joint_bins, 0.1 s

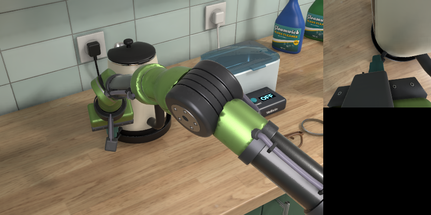R joints 17 58 -25 64 -1 40 15, 539 -367 50, 26 -43 -87, -85 -53 0, 0. Camera 191 297 615, 25 -79 -56, -96 -28 -4

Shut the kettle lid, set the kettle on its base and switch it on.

124 118 126 138 126 128 128 90
